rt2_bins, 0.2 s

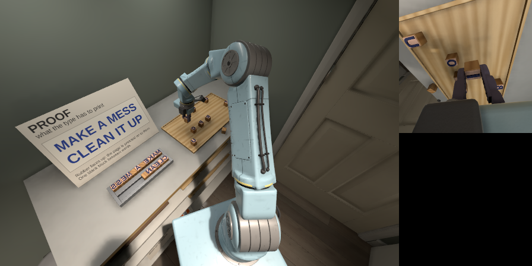R 590 30 84, 0 0 -100, 86 51 0, 25. Head -18 49. Camera 14 160 646, 63 -21 -75, -31 -95 0

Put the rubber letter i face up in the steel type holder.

0 99 160 129 128 128 128 255 128 128
